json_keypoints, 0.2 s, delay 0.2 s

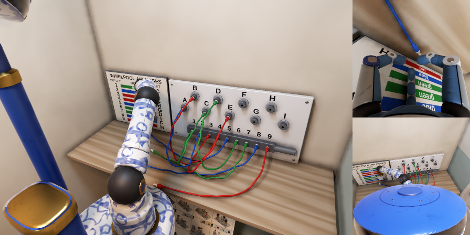R 617 351 960, 14 10 -99, -12 99 8, 26, tips 0 -21 133, 18 10 133, -18 11 133. Base. Camera -284 -413 1655, 73 46 -50, 49 -87 -7
{"arm": {"points": [600.3, 339.7, 1078.1, 620.0, 328.8, 958.0, 614.4, 374.0, 961.7], "thumb": [0.0, -21.1, 132.7], "index": [18.2, 10.3, 132.7], "middle": [-17.6, 10.6, 132.6]}, "base": [0.0, 0.0, 0.000]}

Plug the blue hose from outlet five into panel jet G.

{"arm": {"points": [596.9, 327.3, 1041.5, 615.9, 316.6, 921.3, 609.8, 362.0, 925.0], "thumb": [0.0, -21.9, 132.7], "index": [18.6, 10.4, 132.5], "middle": [-19.3, 9.8, 133.3]}, "base": [0.1, 0.1, 0.000]}
